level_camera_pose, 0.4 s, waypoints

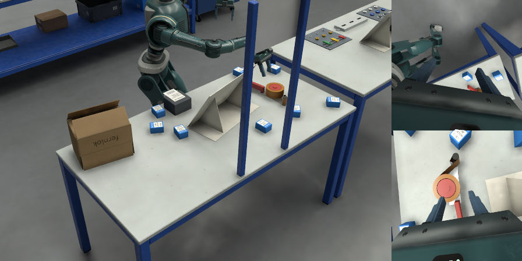R 404 1310 2286, 32 91 -27, -65 1 -76, 55. L 182 1215 2841, -5 97 -25, 99 1 -16, 95. Base. Camera 1468, 0 60 80, 100 1 0
R601828821532591473435501424055 L545804960495597475599501484095 B500500500

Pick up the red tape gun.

R593855834501600500436501423055 L545804960495597474599500484095
